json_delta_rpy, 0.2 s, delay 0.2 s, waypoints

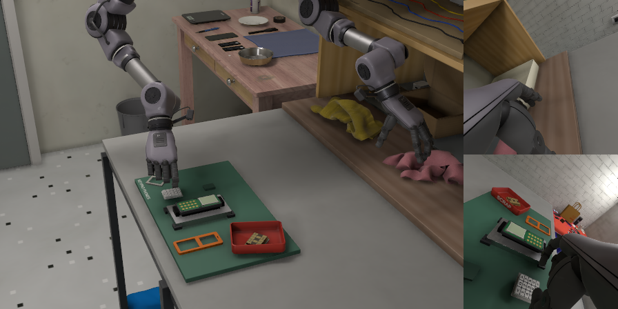R 258 -441 56, 4 -2 -100, 82 -57 4, 22, tips 15 20 109, 23 72 109, 5 44 74, -11 40 66, -27 38 59. L 642 -1 140, 1 -1 -100, -99 -14 -1, 96, tips 15 12 123, 26 -105 124, 5 -106 125, -16 -106 122, -40 -102 103. Base. Camera 1384 -1250 890, -65 59 -48, 68 74 -1

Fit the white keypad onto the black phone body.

{"right": {"position": {"x": -4.8, "y": -0.3, "z": -18.6}, "rotation": {"roll": 0.1, "pitch": 0.1, "yaw": -0.3}, "thumb": {"thumb_x": 0.1, "thumb_y": 0.4, "thumb_z": 0.0}, "index": {"index_x": -0.5, "index_y": 0.4, "index_z": 0.9}, "middle": {"middle_x": 0.0, "middle_y": -0.8, "middle_z": -1.0}, "ring": {"ring_x": -0.1, "ring_y": 0.1, "ring_z": -0.1}, "little": {"little_x": -0.4, "little_y": 0.1, "little_z": -0.8}}, "left": {"position": {"x": 0.5, "y": -0.1, "z": 0.3}, "rotation": {"roll": 0.0, "pitch": -0.1, "yaw": 0.0}}, "base": {"forward": 0.1, "left": -0.2, "turn_left": 0.0}}
